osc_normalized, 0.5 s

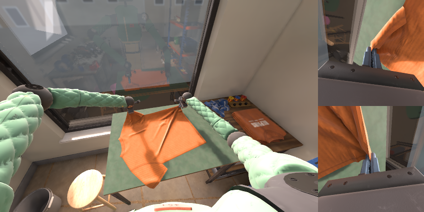R 940 -407 66, 42 6 -91, 90 12 42, 3. L 922 93 111, 42 6 -91, -90 -12 -42, 3. Base. Head -12 43. Camera 149 -19 880, 71 -15 -69, -20 -98 0

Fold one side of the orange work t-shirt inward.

[0.031, 0.001, -0.011, 0.000, 0.000, 0.000, 0.97, 0.167, 0.024, -0.037, -0.002, -0.009, -0.002, 0.96, 0.000, 0.000, 0.000, 0.000, 0.000]
